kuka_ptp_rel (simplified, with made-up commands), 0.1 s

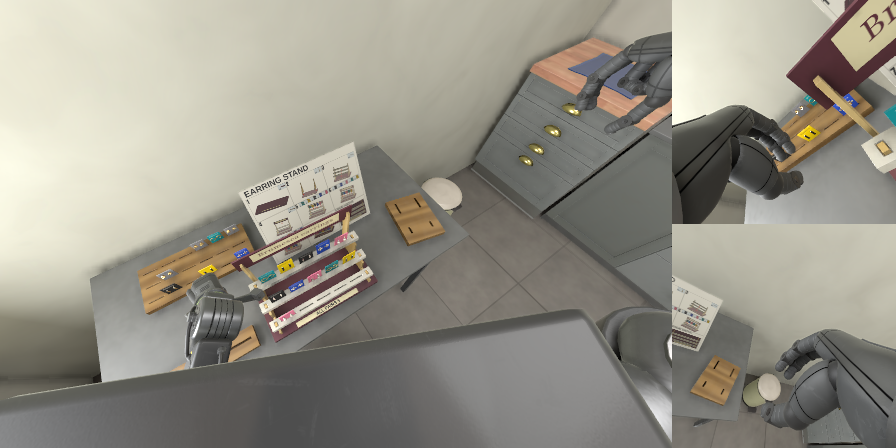R joints 75 105 -42 126 98 -80 26, 358 -400 1371, 0 1 -100, 100 0 0, 36, tips 13 15 104, 20 63 105, 5 63 105, -9 34 56, -18 32 50. L joints -31 9 -12 133 -36 -74 46, 319 250 974, 6 19 -98, -84 -52 -15, 19, tips 13 -23 104, 20 -55 105, 6 -55 105, -8 -34 55, -18 -33 50. Torso joints 921. Base. Camera 117 -11 1576, 51 -7 -86, -14 -99 0

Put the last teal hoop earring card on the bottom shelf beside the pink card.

R: GRIP(36.0)
L: PTP_REL {A1 4.74, A2 0.63, A3 1.31, A4 -3.82, A5 3.96, A6 -0.93, A7 -2.19}
L: GRIP(19.4)
